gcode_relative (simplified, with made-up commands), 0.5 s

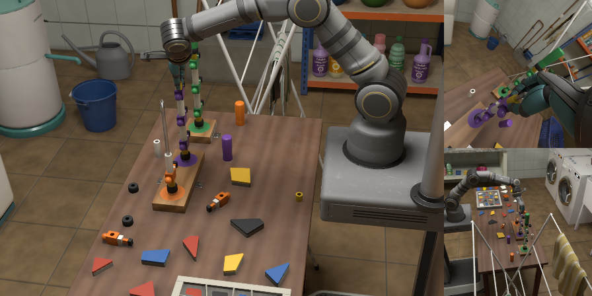R 568 -115 279, 5 0 -100, 12 -99 0, 13, tips 12 26 104, 20 52 105, 5 52 105. Base. Camera 158 1237 1069, 18 -79 -58, -98 -19 -4

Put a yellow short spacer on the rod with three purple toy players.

G91 G1 X-28.9 Y12.1 Z4.5 A0.0 B-0.1 C0.8 S33.8
M100 (thumb) 0.0 -12.0 0.2
M100 (index) 0.4 14.9 0.4
M100 (middle) 0.0 13.0 0.1
